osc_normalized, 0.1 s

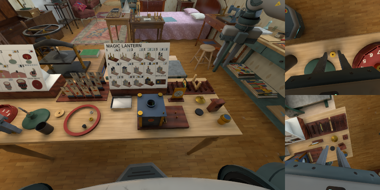R 586 -459 311, 0 0 -100, -42 -91 0, 34. L 426 746 8, 0 0 -100, 4 100 0, 44. Base. Camera 132 -5 621, 65 -5 -76, -8 -100 0

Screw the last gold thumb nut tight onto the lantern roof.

[0.000, 0.000, 0.000, 0.000, 0.000, 0.000, 0.46, -0.001, 0.002, -0.001, 0.000, 0.000, 0.000, 0.93, 0.000, 0.000, 0.000]
